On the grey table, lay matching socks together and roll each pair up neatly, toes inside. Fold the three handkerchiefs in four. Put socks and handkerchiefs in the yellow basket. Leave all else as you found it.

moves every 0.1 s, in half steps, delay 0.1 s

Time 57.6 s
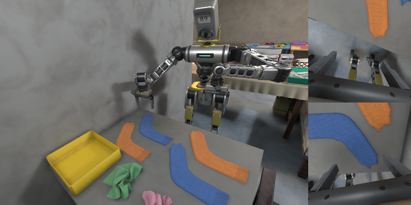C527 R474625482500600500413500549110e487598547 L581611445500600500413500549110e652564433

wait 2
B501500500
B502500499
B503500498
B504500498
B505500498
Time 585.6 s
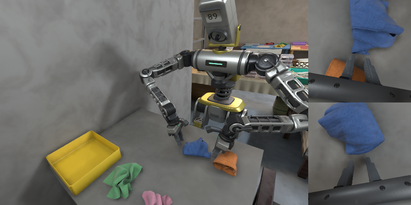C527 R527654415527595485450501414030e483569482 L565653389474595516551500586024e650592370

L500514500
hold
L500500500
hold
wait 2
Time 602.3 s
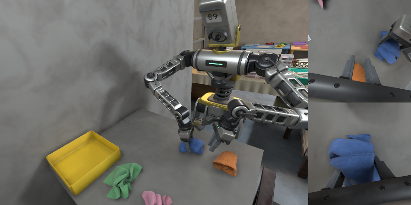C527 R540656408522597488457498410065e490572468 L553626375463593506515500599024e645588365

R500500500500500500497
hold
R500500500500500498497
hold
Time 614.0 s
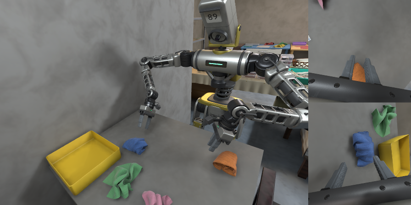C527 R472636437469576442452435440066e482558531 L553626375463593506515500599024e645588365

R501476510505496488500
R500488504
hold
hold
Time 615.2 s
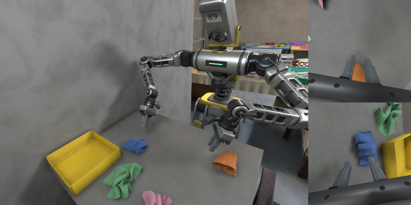C527 R473638436469579447449439439044e481558528 L553626375463593506515500599024e645588365

R498536478499510508500
R496536478499506506500
R496538478e496520461
R492536477
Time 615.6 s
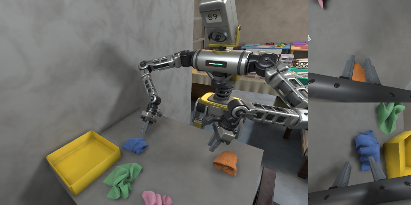C527 R472645431462576448449436443044e479565520 L553626375463593506515500599024e645588365

R488530475
R485520472
R479510472
R482504478
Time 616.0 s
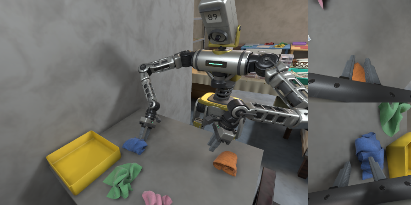C527 R470651425462577448449436443044e479568513 L553626375463593506515500599024e645588365

R487500485
R493500493
hold
hold
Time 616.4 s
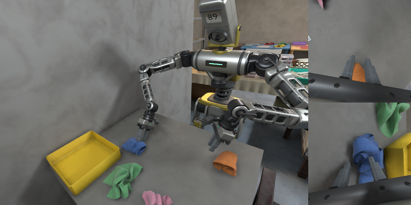C527 R467652423462577448449436442044e479568509 L553626375463593506515500599024e645588365

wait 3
R500500500500500500495
hold
R500500500500500500495
hold
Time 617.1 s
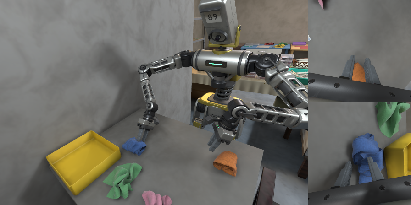C527 R467652423462577448449436442034e479568509 L553626375463593506515500599024e645588365

R500500500500500500495
hold
R500500500500500500495
hold
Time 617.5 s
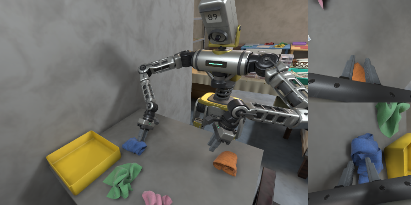C527 R467652423462577448449436442024e479568509 L553626375463593506515500599024e645588365

R500500500500500500495
hold
R500500500500500500495
hold
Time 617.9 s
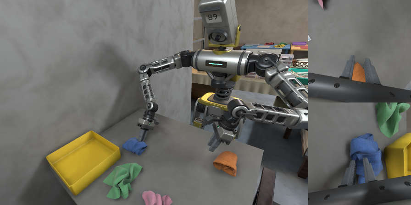C527 R467652423462577448449436442014e479568509 L553626375463593506515500599024e645588365

R500500500500500500496
hold
R500500500500500500497
hold
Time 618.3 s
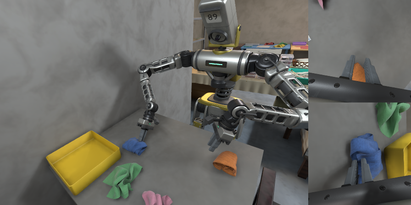C527 R467652423462577448449436442003e479568509 L553626375463593506515500599024e645588365

R500500500500500500497
hold
hold
hold
hold
R500500500500500500505
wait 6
R500496498500498498500 L493500505500502500526
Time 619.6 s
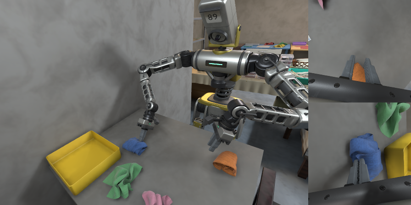C527 R467652423462577448449436442002e479568509 L553626375463593506515500599024e645588365

R500490498500498496500 L483498514500506502500
R496480498501496492500 L465496525502512502500
R494474497499494488500 L452494535502516504500
R492472495499492486500 L446496539502518504500
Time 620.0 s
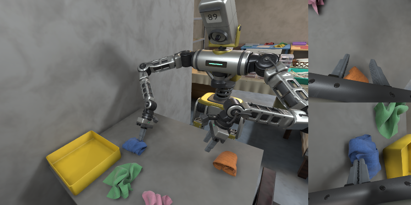C527 R467648422466578447448438441002e478566510 L548625379462592509521500598050e641589365

R490472495501492486500 L444496539501518506500
R489470491502492484500 L442498536501516506500
R485470490500492482500 L444500537501514506500
R481470488500490480500e497462488 L446500535501512506500
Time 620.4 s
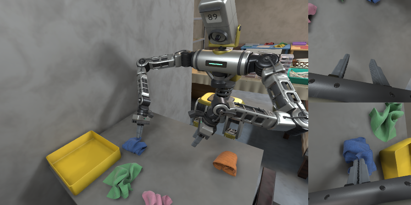C527 R465642421479581446445444438002e477558510 L536625387460590514533500594050e629592367

R477468488500490480500e499474494 L449502531501512506500
R473470487500492480500e500492498 L447504529501512506500
R471472487500492478500 L443504531503512506500
R473476487498490476500 L441504532503512506500
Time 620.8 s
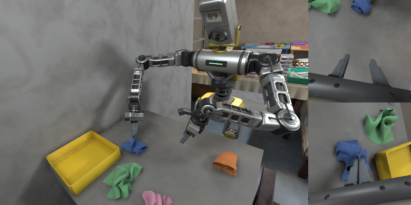C527 R459636418494583445441453434002e477553509 L524625394457588519542500591050e618593369

R475482486498490478500 L443506533503512506500
R475488487498492480500 L443506533503512506500
R475492489498494482500 L443508531503510506500
R473494491500494484500 L443512531503510506500
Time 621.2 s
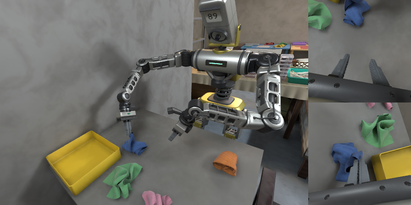C527 R453632415511582444438462431002e477558506 L512626401456586526550500587050e607594374

R475494491499494486500 L441516530503508506500
R475496491500496484500 L441518528503508506500
R473498493500496484500 L443518529501508506500
R478500496501496488500 L455516524502508504500
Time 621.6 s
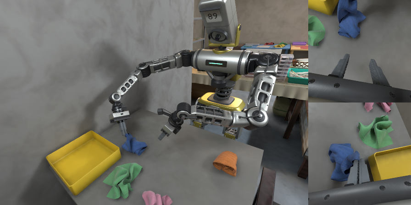C527 R448631414523580445437469429002e478563498 L499630407454583531555500583050e597594380

R486500499501498492500 L470510515
R494500499 L485504507502502502500
hold
R498500500
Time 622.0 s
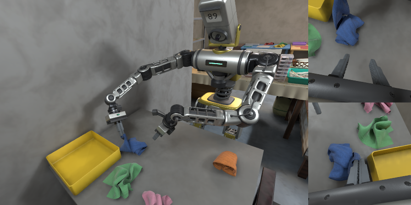C527 R445631413528579445437472428002e480566491 L494632410454582533558500581050e591593385

hold
hold
hold
hold
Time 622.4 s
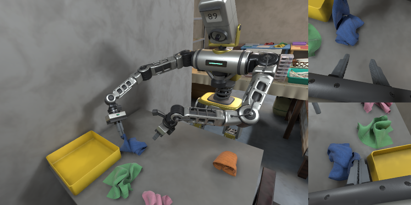C527 R445631413528579445437472428002e480566491 L494632410453582534558500581050e591593385

hold
hold
hold
hold
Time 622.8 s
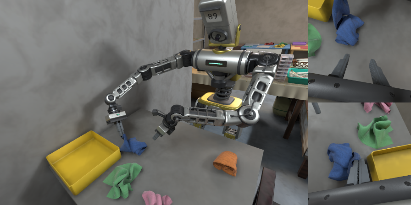C527 R445631413528579445437472428002e480566491 L494632410453582533558500581050e591593385

hold
hold
hold
hold
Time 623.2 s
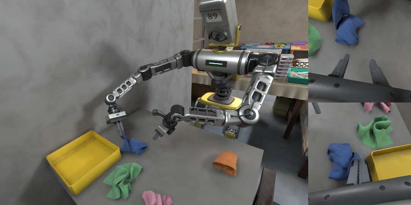C527 R445631413528579445437472428002e480566491 L494632410453582533558500581050e591593385

L498500502500500500488
L494502503498502502500
L485504507494504503500
L475510512489508507500
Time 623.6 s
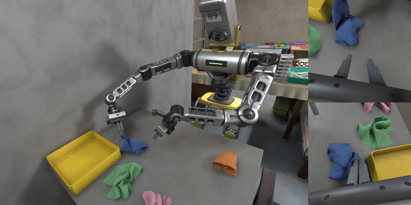C527 R445631413528579445437472428002e480566491 L493632410453582533559501581038e590593385

L466516519485512511500
L462520520483512510500
L464520519483512510500
L468524515483512512500
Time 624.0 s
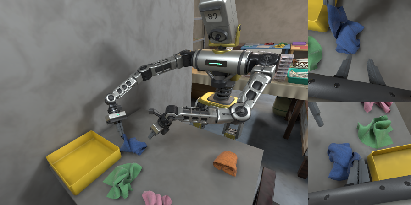C527 R445631413528579445437472428002e480566491 L485636414450582528565514575038e585592389

L471526513485512513500
L473530513487510509500
L473530511491508505500
L477534510496504504500
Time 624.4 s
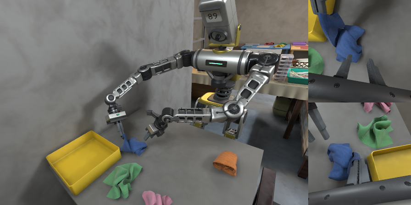C527 R445631413528579445437472428002e480566491 L479642417446581524569526567038e581592395

L479538508
L483542506
L485540505
L490530503
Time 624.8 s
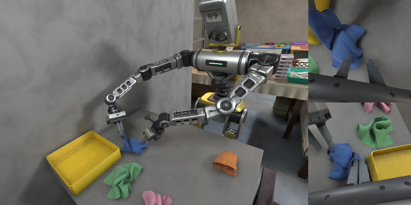C527 R445631413528579445437472428002e480566491 L475649418445580524570528566038e576591403

L494518501
L498508498
hold
hold
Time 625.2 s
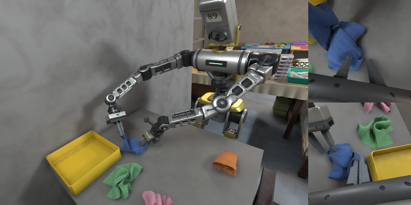C527 R445631413528579445437472428002e480566491 L474654419445580523570528566038e573590407

hold
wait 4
L500502500500500500495
hold
L500500502500500500495
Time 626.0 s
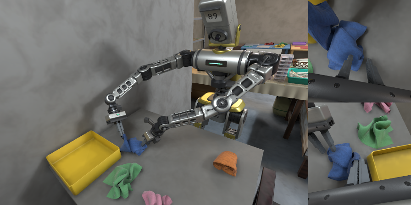C527 R445631413528579445437472428002e480566491 L474654419445580523569528566033e573590407

hold
L500500500500500500495
hold
L500500500500500500495
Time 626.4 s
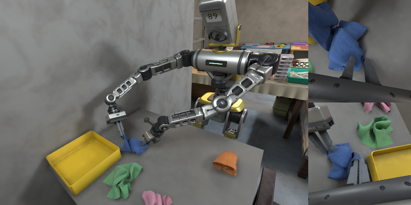C527 R445631413528579445437472428002e480566491 L474654419445580523569528566023e573590407

hold
L500500500500500500495
hold
L500500500500500500496
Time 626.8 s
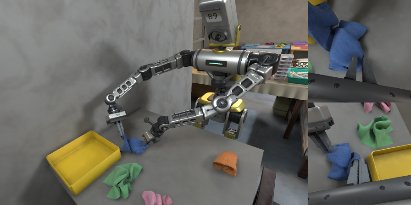C527 R445631413528579445437472428002e480566491 L474654419445580523569528566013e573590407

hold
L500500500500500500497
hold
hold
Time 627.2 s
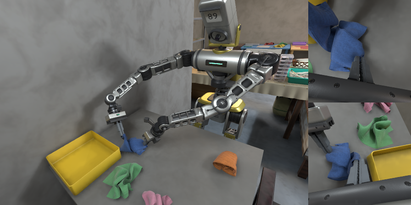C527 R445631413528579445437472428002e480566491 L474654419445580523569528566004e573590407

hold
L500500500500500498497
hold
L500500500500500500500
L500500500500500500505
